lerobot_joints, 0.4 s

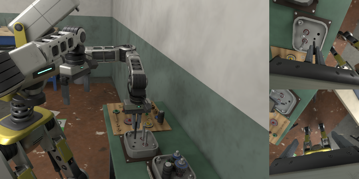R joints 114 24 -81 117 -61 96 -83, 289 -37 288, 0 0 -100, 0 -100 0, 110. L joints 94 34 -100 96 -87 82 6, 461 132 106, 0 0 -100, -82 -57 0, 9. Torso joints 392. Base. Camera 719 -609 621, -32 86 -40, 93 37 5
{"right_j1.pos": 114.3, "right_j2.pos": 23.6, "right_j3.pos": -80.7, "right_j4.pos": 116.7, "right_j5.pos": -61.3, "right_j6.pos": 96.1, "right_j7.pos": -83.4, "right_grip.pos": 100, "left_j1.pos": 94.4, "left_j2.pos": 34.1, "left_j3.pos": -100.2, "left_j4.pos": 96.1, "left_j5.pos": -87.1, "left_j6.pos": 81.8, "left_j7.pos": 6.2, "left_grip.pos": 8, "t1.pos": 392.0, "forward.pos": 0.0, "left.pos": 0.0, "turn_left.pos": 0.0}

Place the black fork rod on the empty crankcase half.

{"right_j1.pos": 114.4, "right_j2.pos": 23.5, "right_j3.pos": -80.7, "right_j4.pos": 116.7, "right_j5.pos": -61.3, "right_j6.pos": 96.1, "right_j7.pos": -83.3, "right_grip.pos": 100, "left_j1.pos": 93.2, "left_j2.pos": 32.3, "left_j3.pos": -100.5, "left_j4.pos": 94.0, "left_j5.pos": -87.8, "left_j6.pos": 80.9, "left_j7.pos": 6.0, "left_grip.pos": 0, "t1.pos": 392.0, "forward.pos": 0.0, "left.pos": 0.0, "turn_left.pos": 0.0}
